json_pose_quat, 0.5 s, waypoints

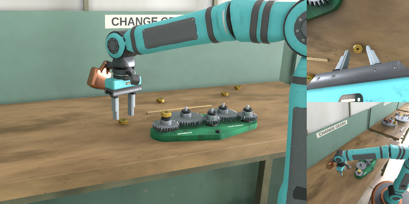R 596 212 37, 0 0 -100, -20 98 0, 50. Base. Camera -344 660 408, 82 -49 -30, -51 -86 2
{"arm": {"position": [0.596, 0.212, 0.037], "rotation": [0.001, -0.102, 0.995, 0.001], "gripper": 0.050}, "base": [0.000, 0.000, 0.000]}

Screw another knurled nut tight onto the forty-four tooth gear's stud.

{"arm": {"position": [0.596, 0.212, 0.016]}}
